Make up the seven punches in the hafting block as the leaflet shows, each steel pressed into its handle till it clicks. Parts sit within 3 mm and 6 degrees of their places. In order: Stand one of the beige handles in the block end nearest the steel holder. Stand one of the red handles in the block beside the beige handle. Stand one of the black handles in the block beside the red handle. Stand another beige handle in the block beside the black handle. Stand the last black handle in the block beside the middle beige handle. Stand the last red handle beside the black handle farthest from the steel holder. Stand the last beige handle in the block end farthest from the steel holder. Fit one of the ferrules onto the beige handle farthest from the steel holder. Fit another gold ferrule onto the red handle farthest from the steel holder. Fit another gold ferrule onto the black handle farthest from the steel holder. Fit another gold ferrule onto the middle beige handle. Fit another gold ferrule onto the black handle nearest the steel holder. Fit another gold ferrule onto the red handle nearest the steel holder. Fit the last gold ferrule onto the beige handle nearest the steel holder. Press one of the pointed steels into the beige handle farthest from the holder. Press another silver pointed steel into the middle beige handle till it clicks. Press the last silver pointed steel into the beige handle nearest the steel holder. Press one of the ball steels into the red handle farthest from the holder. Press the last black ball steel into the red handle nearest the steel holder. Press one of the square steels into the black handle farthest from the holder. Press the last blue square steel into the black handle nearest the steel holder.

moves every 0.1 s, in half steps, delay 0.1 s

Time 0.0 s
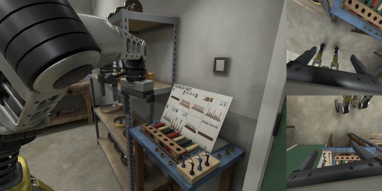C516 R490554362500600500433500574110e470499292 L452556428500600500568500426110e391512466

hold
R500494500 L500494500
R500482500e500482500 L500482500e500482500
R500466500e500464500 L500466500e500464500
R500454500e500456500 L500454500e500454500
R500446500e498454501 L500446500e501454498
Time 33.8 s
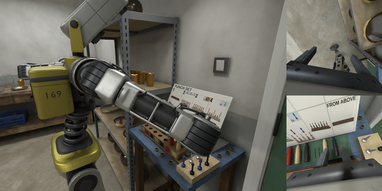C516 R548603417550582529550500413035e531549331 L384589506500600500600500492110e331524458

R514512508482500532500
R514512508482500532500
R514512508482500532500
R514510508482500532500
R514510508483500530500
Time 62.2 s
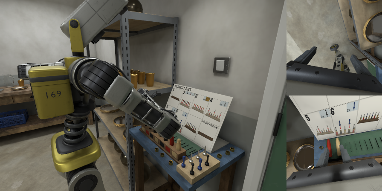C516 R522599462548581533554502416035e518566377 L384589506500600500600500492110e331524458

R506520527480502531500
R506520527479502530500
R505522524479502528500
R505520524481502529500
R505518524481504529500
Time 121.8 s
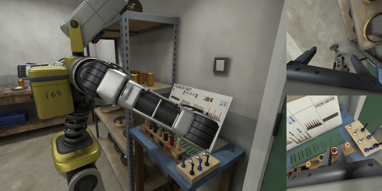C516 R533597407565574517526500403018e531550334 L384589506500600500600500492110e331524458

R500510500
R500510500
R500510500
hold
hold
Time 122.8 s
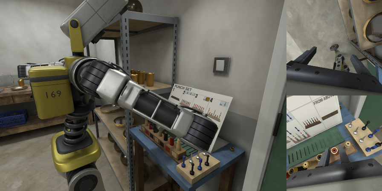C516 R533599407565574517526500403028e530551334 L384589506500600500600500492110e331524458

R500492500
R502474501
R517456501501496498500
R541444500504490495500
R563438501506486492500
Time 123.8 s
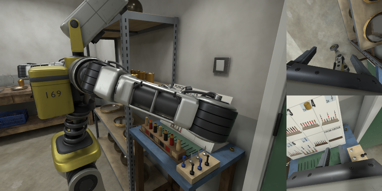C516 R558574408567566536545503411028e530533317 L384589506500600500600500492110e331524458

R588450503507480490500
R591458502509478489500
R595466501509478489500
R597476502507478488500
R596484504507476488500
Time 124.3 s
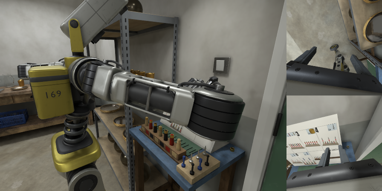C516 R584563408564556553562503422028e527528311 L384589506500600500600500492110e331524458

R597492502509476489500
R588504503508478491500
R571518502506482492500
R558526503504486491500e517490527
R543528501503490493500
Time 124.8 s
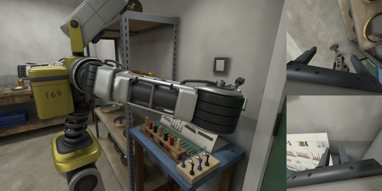C516 R605565409557546568576501435028e530526316 L384589506500600500600500492110e331524458

R526522500502494496500
R508524501e506492511
R499526508502496501500e512474518
R503522503500498500500
R511520494499502497500
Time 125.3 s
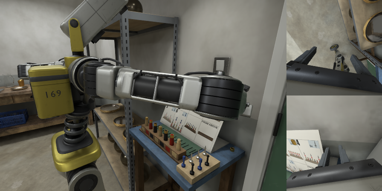C516 R609571410556544570578500438028e533522320 L384589506500600500600500492110e331523458

R509524493
R506520496500498500500
R504518500e518438540 Le499506502
R506524501502496501500e518448540
R509550495
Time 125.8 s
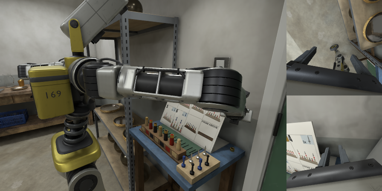C516 R611576409556543571579500438028e536518326 L384589506500600500600500492110e331524458

R500590496e503566514
R501604498
R501600498
R500594500
R501586498
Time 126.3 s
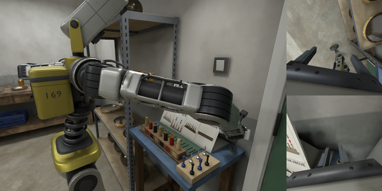C516 R611602409555544571579500439028e536535333 L384589506500600500600500492110e331524458

R500564500
R500542500
R501520498
hold
hold
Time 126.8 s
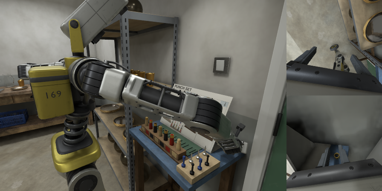C516 R611612409555544571579500439028e535542338 L384589506500600500600500492110e331524458

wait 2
R500510500
R500522500
R500532500
R500534500
R500528500
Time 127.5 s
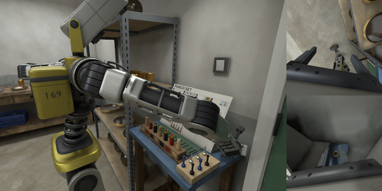C516 R611617409555544571579500439028e534546342 L384589506500600500600500492110e331524458

R500520500
R500510500
R500504500
hold
hold
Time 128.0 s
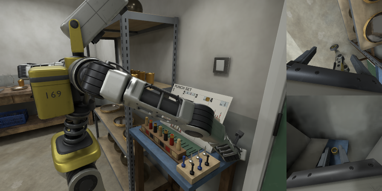C516 R611621409555544571579500439028e534548344 L384589506500600500600500492110e331524458

R500500500500500500472
hold
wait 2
R500498500
R500482500
R500460500
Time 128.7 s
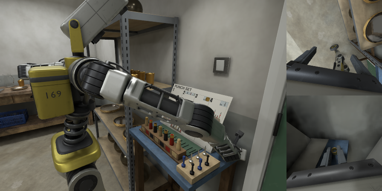C516 R611620409555544571579500439018e534547343 L384589506500600500600500492110e331524458

R501434498e510450456
R500414500e508440449
R498402499e505436448
R491398501500496500500e500432450
R476400501500488500500e500422459
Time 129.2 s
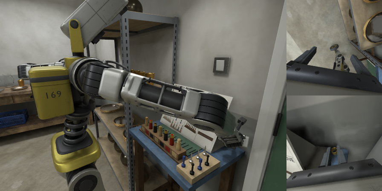C516 R611599408555544571579500439018e536532330 L384589506500600500600500492110e331524458

R458408497500480500500
R440428494500472500500
R427450493500466500500e487440469
R421466491500464500500e483462464
R419474492499462502500e482474466
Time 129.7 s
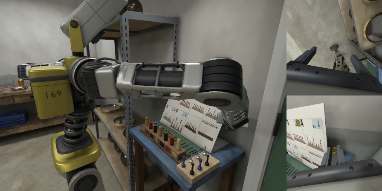C516 R596579407538543582591499458018e532514319 L384589506500600500600500492110e331524458

R419480492499462502500e484482471
R419486492499462502500e485490474
R420494490499462502500e485502474
R419504487499462502500e485512474
R420512488500462500500e486516477
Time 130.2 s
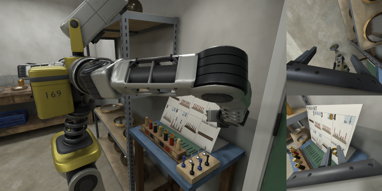C516 R575575405508544589600500491018e527513311 L384589506500600500600500492110e331524458

R420518488500462500500e490518483
R420528488500462500500e493524486
R419534487499462502500e497526492
R419538485499464502500e499526497 Le502502501
R421540486500464500500e499526502
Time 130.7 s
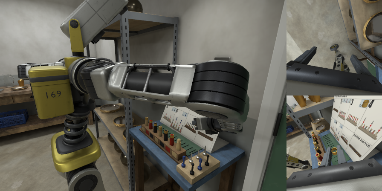C516 R553581401477544587597500526018e526519308 L384589506500600500600500492110e331524458

R426540486500466500500e502524505
R436540488500468500500e505520509
R458538491500480500500
R482534497500492500500
R494518499
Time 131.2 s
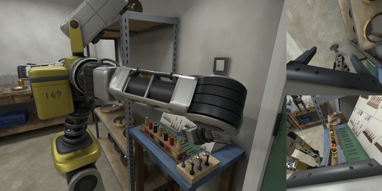C516 R537592398456544578587500549018e527524310 L384589506500600500600500492110e331524458

hold
R500500500
hold
R500502500
R501506498
R501508498
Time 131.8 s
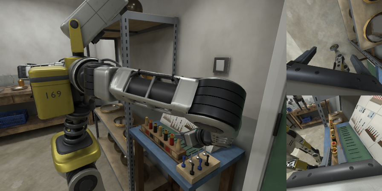C516 R536594398456544578587500549018e527525310 L384589506500600500600500492110e331524458

R501510498
R500512500
R500512500
R500510500
R500510500
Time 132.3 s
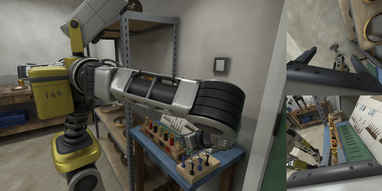C516 R536597398456544578587500549018e528526311 L384589506500600500600500492110e331524458

R500510500
R500510500
hold
hold
R500500500500498500514
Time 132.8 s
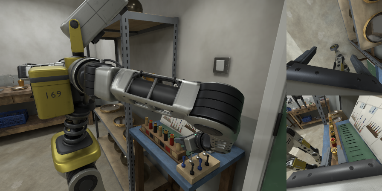C516 R536599398456544578587500549018e528527312 L384589506500600500600500492110e331524458

R500500500500498500510
hold
R500490500
R501472498498500499500
R502472494494496493500
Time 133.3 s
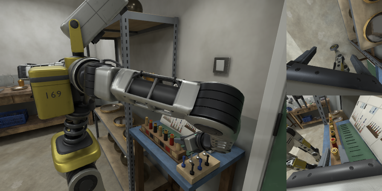C516 R536597398455544578587500550028e528526311 L384589506500600500600500492110e331524458

R505486489489488485500
R507498488484482480500
R508502486482482477500
R506504485482482477500
R509504484482482477500e499490502
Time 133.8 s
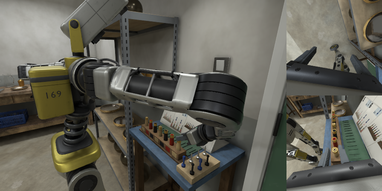C516 R538595395455561565579493561028e528521311 L384589506500600500600500492110e331524458

R509506484482480477500e499496502
R509506484482480475500e502494501
R509504484482482475500
R511504485482482477500
R511504485482482477500
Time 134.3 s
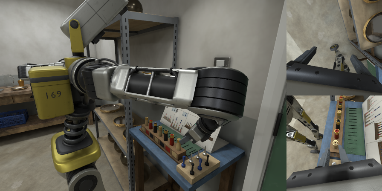C516 R540596390461580546565488575028e528518311 L384589506500600500600500492110e331525458

R511504483480482476500e503494503
R511504483480482476500e503498503
R511504483482482477500e505496509
R513504484482482475500e506490511
R511504483482480475500e507486514
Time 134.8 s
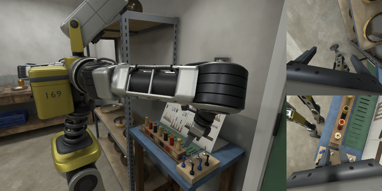C516 R544597386474594525548490587028e529516313 L384589506500600500600500492110e331524458

R511504485482480477500e506488511
R513504484482482477500e505498509
R513502484482484477500e504504506
R513502486483484478500
R508510491487486484500
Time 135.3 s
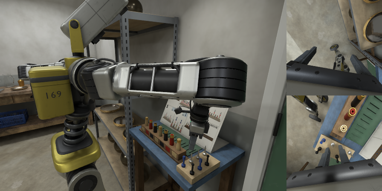C516 R547598382494600505531497595028e531515316 L384589506500600500600500492110e331524458

R504520495493492491500
R502518496
R501508498
R500502500500500500500
hold
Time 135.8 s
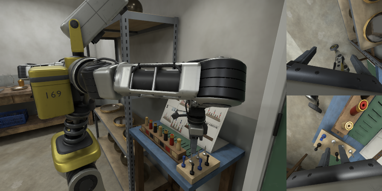C516 R548601380500600500526500597028e531516317 L384589506500600500600500492110e331524458

hold
R500508500
R501524498498500499500
R501540498
R500548500
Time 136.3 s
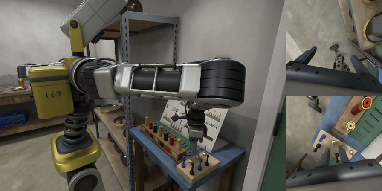C516 R548606380500600499526501597028e532517319 L384589506500600500600500492110e331524458

R501544498
R500534500e502520505
R500520500e500518500 Le500498500
hold
hold
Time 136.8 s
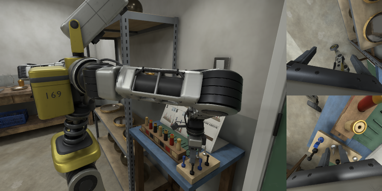C516 R548614380500600499526501597028e533521321 L384589506500600500600500492110e331524458

hold
R500500500500500500472
hold
hold
hold
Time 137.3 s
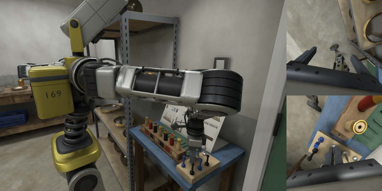C516 R548614380500600499526501597005e533521321 L384589506500600500600500492110e331524458

R500496500
R500480500
R500460500
R499436502
R496420509500498500500
R484418528500492500500
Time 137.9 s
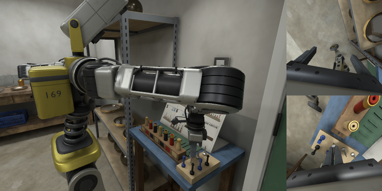C516 R548603381500600500526500597005e531518317 L384589506500600500600500492110e331524458

R471430548499486502500
R461448566499482502500e521474548
R456462577500478500500
R452470582500476500500
R451474584500476500500
